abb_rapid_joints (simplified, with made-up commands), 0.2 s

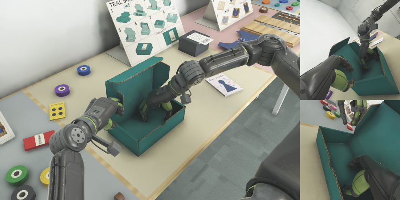R joints 95 28 -97 102 70 -53 39, 498 7 17, 1 1 -100, 74 68 1, 56, tips 12 11 123, 24 81 125, 6 82 125, -10 41 64, -21 39 58. L joints 60 62 -50 102 121 -44 -46, 508 171 115, 28 -50 -82, -34 75 -57, 22, tips 15 -29 124, 24 -65 126, 6 -67 125, -10 -40 66, -21 -40 59. Torso joints 235. Base. Camera 26 482 669, 56 -52 -65, -67 -74 2
T_ROB_R: MoveAbsJ [94.8,28.2,-96.7,101.9,70.3,-53.4,39.5], v10, fine, tool0;
T_ROB_R: g_MoveTo 56.2;
T_ROB_R: Set_thumb [12.4,10.6,123.4];
T_ROB_R: Set_index [24.0,81.5,125.5];
T_ROB_R: Set_middle [6.4,82.2,125.0];
T_ROB_R: Set_ring [-10.3,40.6,64.2];
T_ROB_R: Set_little [-21.3,39.3,58.0];
T_ROB_L: MoveAbsJ [60.2,62.4,-50.5,102.2,121.5,-44.0,-45.7], v10, fine, tool0;
T_ROB_L: g_MoveTo 22.3;
T_ROB_L: Set_thumb [14.8,-28.8,124.1];
T_ROB_L: Set_index [23.9,-65.1,125.6];
T_ROB_L: Set_middle [6.1,-67.1,125.4];
T_ROB_L: Set_ring [-9.8,-40.1,65.7];
T_ROB_L: Set_little [-21.1,-39.5,59.3];
Set_torso [235.1];
Set_base [0.0,0.0,0.0];

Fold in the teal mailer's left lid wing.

T_ROB_R: MoveAbsJ [93.3,28.2,-97.9,101.9,68.5,-52.9,40.4], v60, fine, tool0;
T_ROB_R: g_MoveTo 55.7;
T_ROB_R: Set_thumb [14.8,12.4,124.6];
T_ROB_R: Set_index [23.4,81.5,124.9];
T_ROB_R: Set_middle [6.2,81.6,125.5];
T_ROB_R: Set_ring [-10.0,40.9,63.7];
T_ROB_R: Set_little [-20.8,39.3,57.6];
T_ROB_L: MoveAbsJ [56.6,65.7,-46.4,100.8,127.3,-47.2,-51.9], v200, fine, tool0;
T_ROB_L: g_MoveTo 23.0;
T_ROB_L: Set_thumb [14.9,-28.7,124.1];
T_ROB_L: Set_index [23.8,-65.6,125.3];
T_ROB_L: Set_middle [6.1,-68.1,126.4];
T_ROB_L: Set_ring [-9.9,-40.8,64.9];
T_ROB_L: Set_little [-20.8,-39.5,59.2];
Set_base [0.0,0.2,0.0];
